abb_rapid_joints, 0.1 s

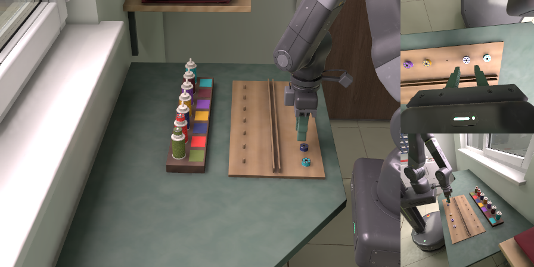R joints 32 35 121 0 24 -39, 289 -218 63, 0 0 -100, -11 99 0, 34. Torso joints 414. Camera 309 893 813, 16 -81 -57, -98 -18 -2
MoveAbsJ [31.7,34.8,120.7,0.5,24.3,-38.6], vmax, fine, tool0;
g_MoveTo 34.0;
Set_torso [413.9];

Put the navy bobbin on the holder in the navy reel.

MoveAbsJ [33.0,36.9,122.1,-0.1,21.0,-39.3], vmax, fine, tool0;
